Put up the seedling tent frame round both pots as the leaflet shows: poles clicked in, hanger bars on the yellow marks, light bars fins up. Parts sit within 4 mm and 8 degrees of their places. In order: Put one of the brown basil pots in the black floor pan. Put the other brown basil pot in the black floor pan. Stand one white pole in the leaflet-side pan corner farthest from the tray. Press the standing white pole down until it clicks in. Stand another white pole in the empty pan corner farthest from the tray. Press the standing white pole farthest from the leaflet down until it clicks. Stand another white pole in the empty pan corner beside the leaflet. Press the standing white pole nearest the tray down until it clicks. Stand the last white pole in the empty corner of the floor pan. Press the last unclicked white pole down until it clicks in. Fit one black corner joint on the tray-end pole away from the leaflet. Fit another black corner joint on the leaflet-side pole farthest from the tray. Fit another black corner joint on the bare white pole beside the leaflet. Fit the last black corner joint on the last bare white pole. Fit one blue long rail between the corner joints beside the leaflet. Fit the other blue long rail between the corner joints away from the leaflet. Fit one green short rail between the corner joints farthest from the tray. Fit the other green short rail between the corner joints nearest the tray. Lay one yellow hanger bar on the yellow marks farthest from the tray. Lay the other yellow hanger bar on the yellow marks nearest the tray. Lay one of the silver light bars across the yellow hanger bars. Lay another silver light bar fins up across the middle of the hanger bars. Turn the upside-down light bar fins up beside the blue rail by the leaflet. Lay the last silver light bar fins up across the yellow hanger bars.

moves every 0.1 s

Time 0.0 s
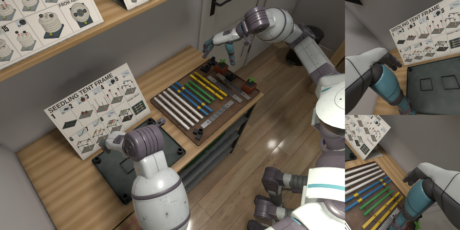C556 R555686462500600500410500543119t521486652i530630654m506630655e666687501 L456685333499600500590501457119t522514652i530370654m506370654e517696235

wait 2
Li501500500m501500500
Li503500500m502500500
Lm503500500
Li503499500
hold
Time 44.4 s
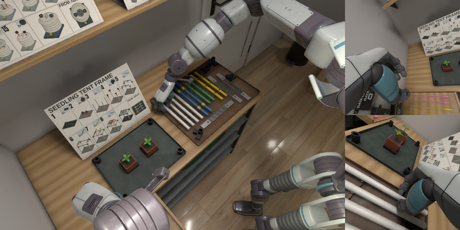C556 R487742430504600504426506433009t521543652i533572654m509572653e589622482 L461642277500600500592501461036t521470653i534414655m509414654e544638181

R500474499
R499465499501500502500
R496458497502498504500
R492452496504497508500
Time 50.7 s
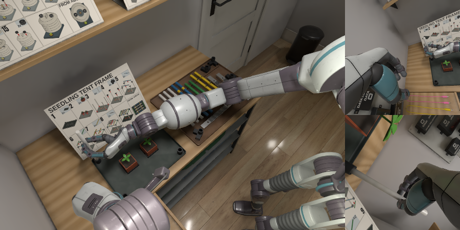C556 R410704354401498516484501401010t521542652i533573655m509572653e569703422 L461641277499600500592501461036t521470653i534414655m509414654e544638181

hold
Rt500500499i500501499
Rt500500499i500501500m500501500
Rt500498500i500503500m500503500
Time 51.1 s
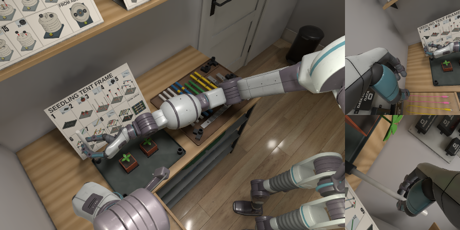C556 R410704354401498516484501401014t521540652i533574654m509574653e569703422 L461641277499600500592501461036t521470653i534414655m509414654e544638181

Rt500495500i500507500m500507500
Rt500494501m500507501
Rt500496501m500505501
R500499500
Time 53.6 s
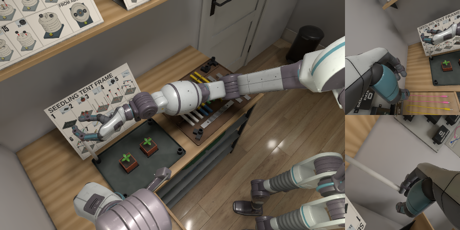C556 R411676360401497516484499401026t521534653i531581655m509581654e568699425 L462642276499600500592501461036t521470653i534414655m509414654e544638181

R498507500i504502500
R499500500t500502500i504500500m500499500
R503492497t500501500i503501500m500501500e499499500
R509486496501500498500t501510498i500496499m500496499e502502499
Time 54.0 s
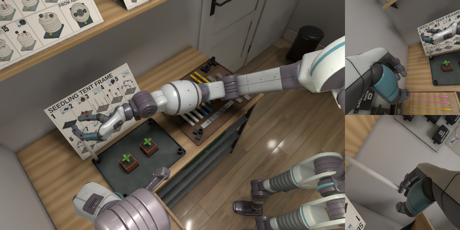C556 R411675359401498516484500401025t521535653i534581654m509581654e567699425 L461642277500600500592500461036t521470653i534414655m509414654e544638181

R520486509499502496500t502522493i498490497m500490496e513506504
R528491525497503493500t504533488i497484495m499484494e522508510
R529499537496505489500t503527489i498486496m499487495e525508512
R524505540494507486500t498483506i502506503m500506504e521507510
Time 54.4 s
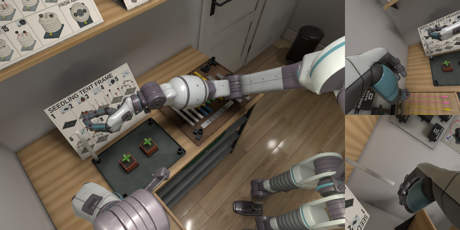C556 R422672368402509520480498402000t523559646i532571652m508568649e575702428 L461641276499600501592501461036t521470653i534414655m509414654e544637181

R520510540493508484500m501510505e518506508
R519512538493508483500e515504508
R521512536493508483500e513501509
R522512535493508483500i500501500e512499511
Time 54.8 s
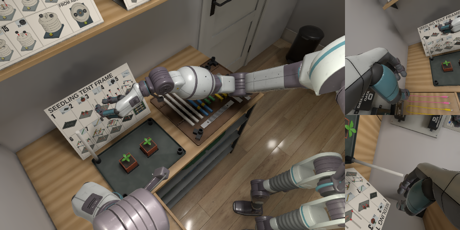C556 R431677384410533528468494405019t521538653i534578655m509578654e581703433 L461641277499600500592501461036t521470653i534414655m509414654e544637181

R524513535493509483500e512498512
R524513535493509483500
R524515533493508483500
R525516532493508483500
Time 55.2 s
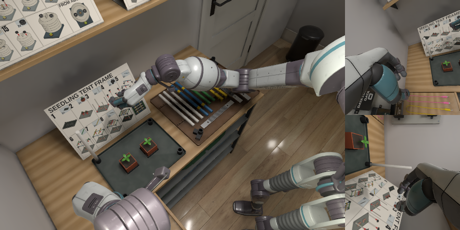C556 R442683399424556533456494410020t521538654i534578655m509578654e587702438 L461641277499600500592501461036t521470653i534414655m509414654e544637181

R526516531493508483500e510493516
R527516529493508482500e510491516
R528518529493508482500
R528519528494508483500
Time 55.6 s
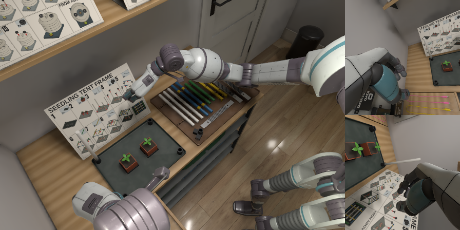C556 R454690411444575534445497416020t521538654i534578655m509578654e592699444 L461641277499600500592501461036t521470653i534414655m509414654e544637181

R528522526494507482500
R528521524493507482500
R528521524493508483500
R529523523493508483500
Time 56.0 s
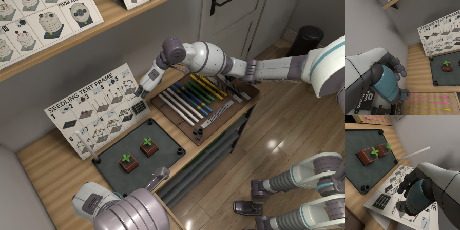C556 R467700422467589531437503423020t521538654i534578655m509578654e597698449 L461641277499600500592501461036t521470653i534414655m509414654e544637181

R530524522494508482500
R529525520494508482500
R528528518493508483500
R527531517493507483500
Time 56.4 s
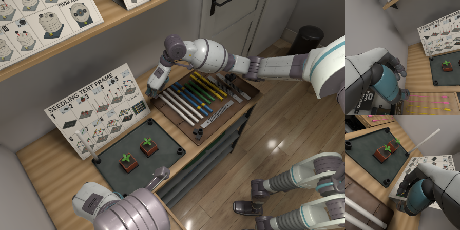C556 R481711430493597524430513429020t521538654i534578655m509578654e602697452 L461641277499600500592501461036t521470653i534414655m509414654e544637181

R526535516494507484500
R525540513495506485500
R520544509496505489500
R512541506498503494500
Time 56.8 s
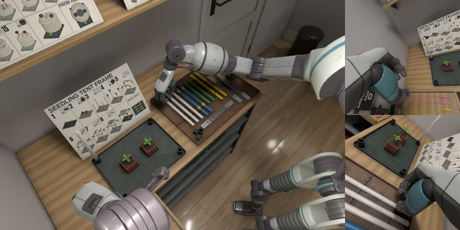C556 R492727435515598516428522434020t521538654i534578655m509578654e607698452 L461641277499600500592501461036t521470653i534414655m509414654e544637181

R506532502
R502520500
R500510500
hold
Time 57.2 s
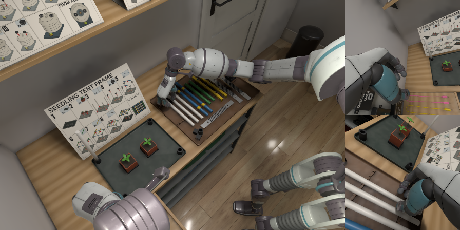C556 R494736436517597515428523435020t521538654i534578655m509578654e610700451 L461641277499600500592501461036t521470653i534414655m509414654e544637181

hold
hold
R500504500
R500508500
R500513500500500499500
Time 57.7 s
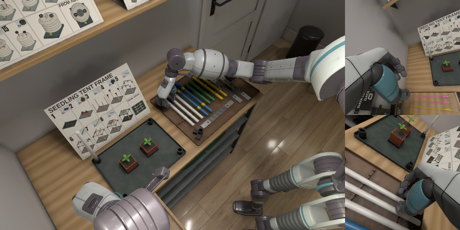C556 R494738436517597515428523435020t521538654i534578655m509578654e610701451 L461641277499600500592501461036t521470653i534414655m509414654e544637181

R500516500
R500515500
R500511500
Rt500499500
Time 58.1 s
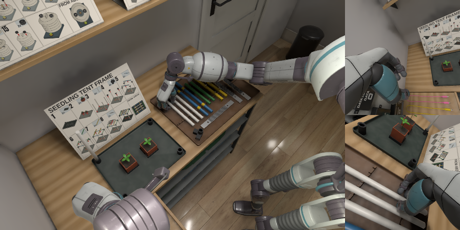C556 R494744436518597515428523435019t521539653i534578655m509578654e610702449 L461641277499600500592501461036t521470653i534414655m509414654e544637181

R501503501
Rt500501500i500498500m500499500
Rt500504500i500495500m500495500
Rt500501500
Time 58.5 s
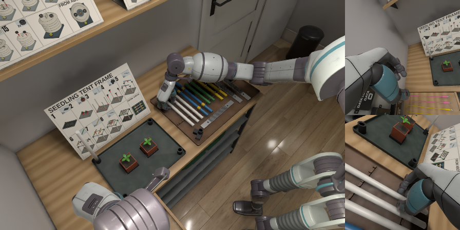C556 R494744436518597515428523435015t521541653i534576655m509577654e610702449 L461641277499600500592501461036t521470653i534414655m509414654e544637181

Rt500498500i500495500m500495500
Rt501506498i499497499m500498499
Rt502520494i498491497m499492496
Rt504534487i497486494m499487493
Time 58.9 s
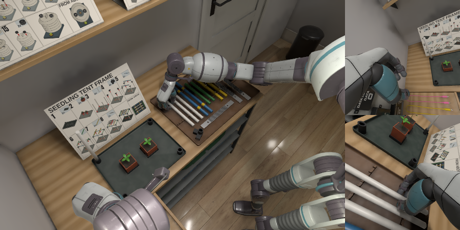C556 R494744436518597515428523435011t521542653i534573654m509574654e611702449 L461641277500600500592501461036t521470653i534414655m509414654e544637181

Rt504537484i497484493m499485492
Ri497482493m499483492
Rm498483492
hold
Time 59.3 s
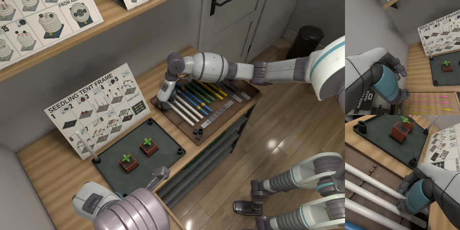C556 R494744436518597515428523435009t521544652i533573654m510574654e611702449 L461641277499600500592501461036t521470653i534414655m509414654e544637181

hold
R500494500
R500487500
R500480500
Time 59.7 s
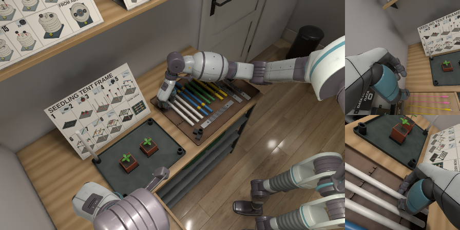C556 R494742436518597515428523435009t521544652i533574655m509574654e610701450 L461641277499600500592501461036t521470653i534414655m509414654e544637181

R499475498
R498466495500499502500
R497459489500497504500
R495458481501494508500e496498501
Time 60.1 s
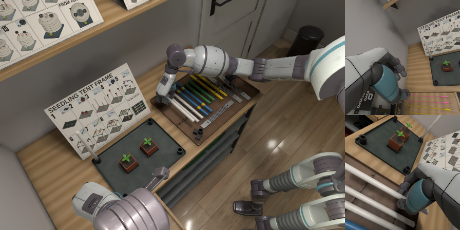C556 R493728434514598516428521433009t521544652i533574655m509574654e609698453 L461641277499600500592501461036t521470653i534414655m509414654e544637181

R493460473502492512500
R492465468502491514500
R492470467502490515500
R491476465502490516500
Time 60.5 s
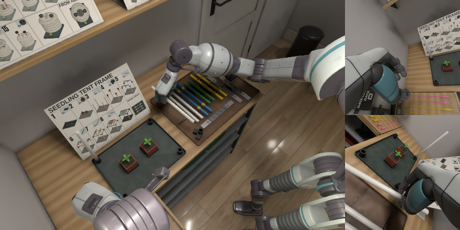C556 R489713421493598520435510425009t521544652i533574655m509574654e608699451 L461641276500600500592501461036t521470653i534414655m509414654e544637181

R491479465502490516500
R490480464502490516500
R490482463502489516500
R489484462502489516500
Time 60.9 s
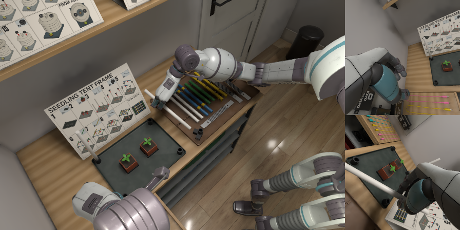C556 R483704406467592520445499416009t521544652i533574655m509574654e608703447 L461641277500600500592501461036t521470653i534414655m509414654e544637181

R489485462502490516500
R489486462502490516500
R489487461502490516500
R489488461502490516500
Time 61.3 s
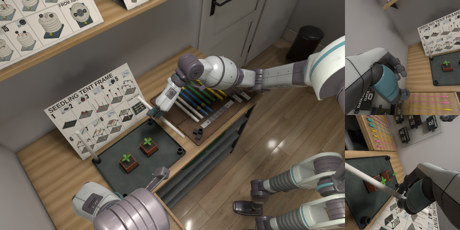C556 R477698390444581517459491409009t521544652i533574655m509574654e607707441 L461641277500600500592501461036t521470653i534414655m509414654e544637181

R489489461502489516500
R488490462502489516500
R488491462502489516500
R488492461502490516500e496507488
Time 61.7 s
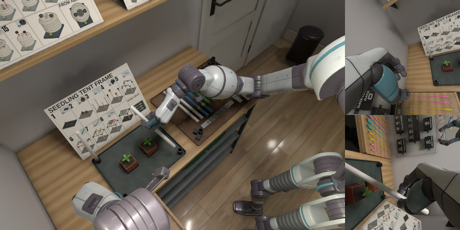C556 R471693373425566510477487404009t521544652i533574654m509574654e604712435 L461641277499600500592501461036t521470653i534414655m509414654e544637181

R488492461502490516500e495506489
R487493461502490516500e493505489
R487494462502489516500
R486494462502489516500
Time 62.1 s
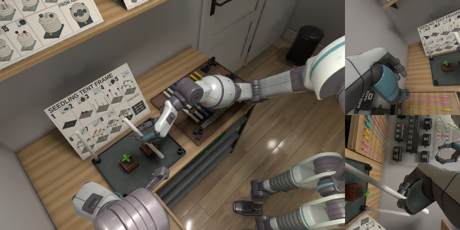C556 R465689356412547500494488401009t521544652i533574654m509574654e601714430 L461641277499600500592501461036t521470653i534414655m509414654e544637181

R486495462502489516500
R486496461502490516500e486498496
R486497461502490516500e483495499
R486498461502489516500e480493500
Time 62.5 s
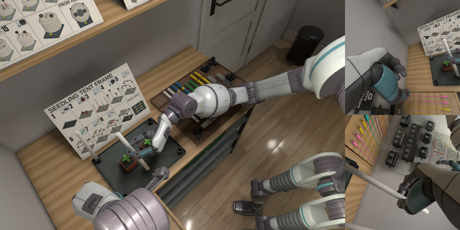C556 R459686339404525487511492401009t521544652i533574654m509574654e595713427 L461641277499600500592501461036t521470653i534414655m509414654e544637181

R485499461502489516500e476491500
R483502457502490515500e472490496
R483505455502491513500
R485512459501494509500
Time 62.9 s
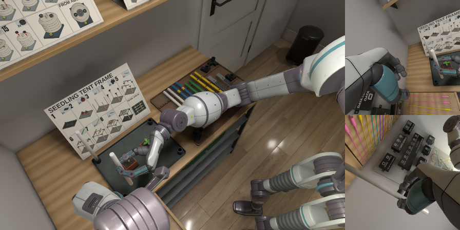C556 R452686320404505474526499404009t521544652i533574654m509574654e584710424 L461641277499600500592501461036t521470653i534414655m509414654e544637181

R488520469501496505500t504534485
R494522483
R498517495
R500510500
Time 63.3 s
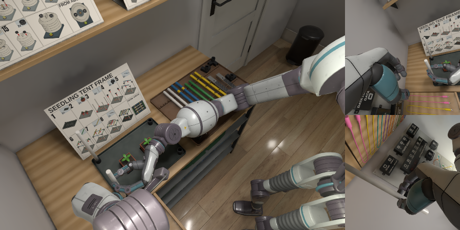C556 R449693312404500470530501404009t521544652i533574654m509574654e581711419 L461641276499600500592501461036t521470653i534414655m509414654e544638181

hold
hold
hold
hold
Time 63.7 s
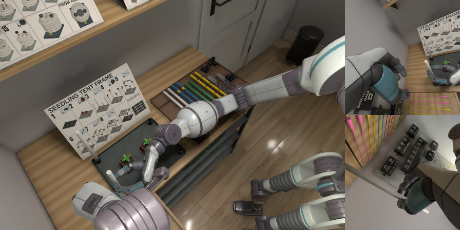C556 R449694312405501470530501405009t521544652i533574654m509574654e581711419 L461641277499600500592501461036t521470653i534414655m509414654e544638181

R500501501
R499502501
R499503501
R499503500501500500500
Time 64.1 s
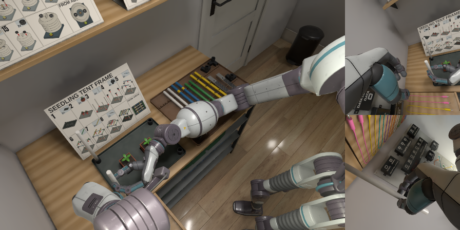C556 R449695312405501470530501405009t521544652i533574654m509574654e581711419 L461641277499600500592501461036t521470653i534414655m509414654e544638181

R500505500
R500505500
R500506500
R500505500
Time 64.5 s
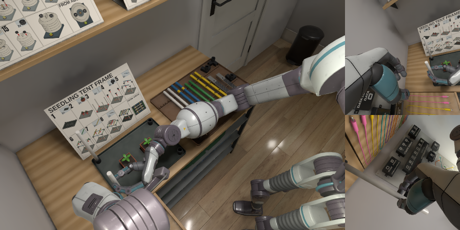C556 R448697312405501470530502405009t521544652i533574654m509574654e581712419 L461641277499600500592501461036t521470653i534414655m509414654e544638181

R500506500
R500506500
R500506500
R500505500
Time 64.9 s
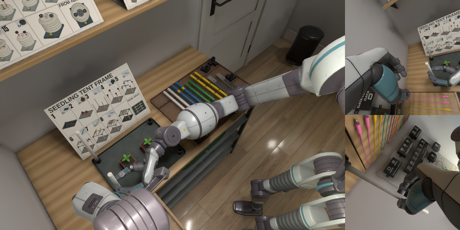C556 R448699312405501470530502405009t521544652i533574654m509574654e582712418 L461641277499600500592501461036t521470653i534414655m509414654e544638181

R500505500
R500506500
R500506500
R500505500
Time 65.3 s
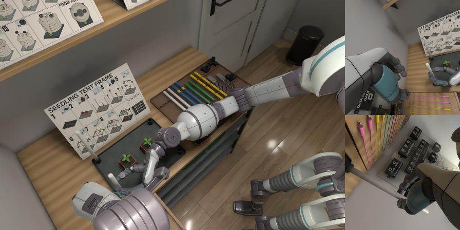C556 R448702312405501470530501405009t521544652i533574654m509574654e583713418 L461641277499600500592501461036t521470653i534414655m509414654e544638181

R500505500
R500506500
hold
hold
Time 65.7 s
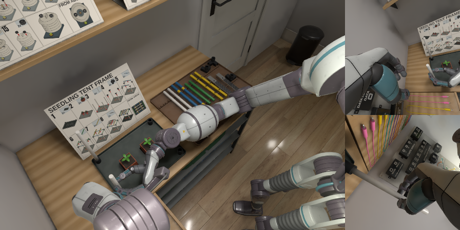C556 R448704312405501470530502405009t521544652i533574654m509574654e584714417 L461641277499600500592501461036t521470653i534414655m509414654e544638181

hold
Rt502518494i499491497m500491496
Rt501500500i500499500m500499500
Rt500499500i500501500m500501500
hold
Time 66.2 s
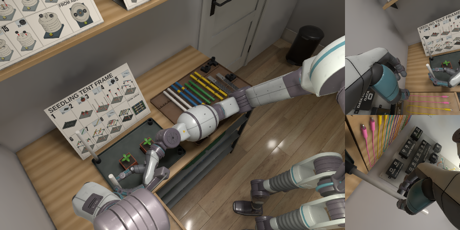C556 R448704312405501470530502405013t521541653i534575655m509575654e584714417 L461641277499600500592501461036t521470653i534414655m509414654e544638181

Rt500501500i500501500m500501500
Rt500500499i500501500m500501500
Rt500496500i500505500m500505500
Rt500493500i500507500m500508500
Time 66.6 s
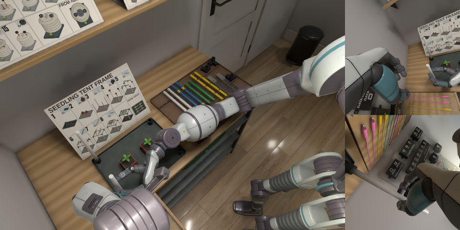C556 R448704312405501470530502405018t521540653i533578655m509578654e584714417 L461641277499600500592501461036t521470653i534414655m509414654e544638181

Ri500505500m500506500
Ri500502500m500502500
R500496500t500499500m500499500
R500491500
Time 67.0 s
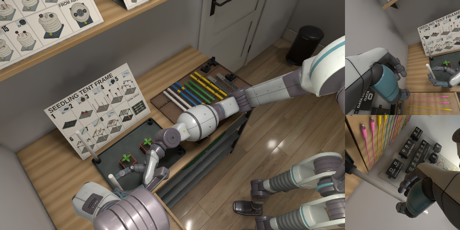C556 R448703312405501470530501405027t521534653i533582655m509582654e583714417 L461641277499600500592501461036t521470653i534414655m509414654e544638181

R500480500
R500468500
R500458500
R500454500
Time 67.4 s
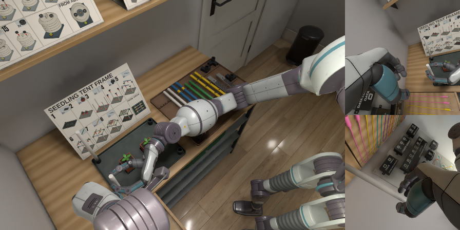C556 R448689312404501470530502404027t521534653i533582655m509581654e580710420 L461641277499600500592501461036t521470653i534414655m509414654e544637181

R500453500
R500455500
R498467506
R495485514e494490511
